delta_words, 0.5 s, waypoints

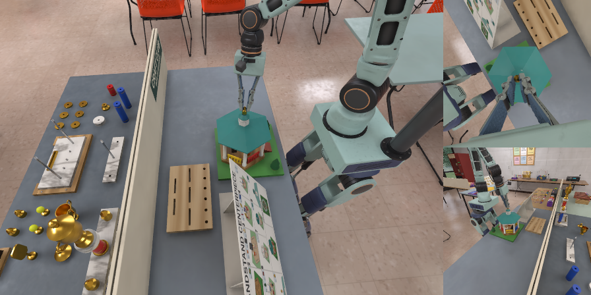R 72 606 615, -5 96 -27, -98 0 18, 12. Base. Camera 1659, -2 82 58, 100 2 0

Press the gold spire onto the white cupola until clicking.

R left 1 down 12 close 12 B500500500
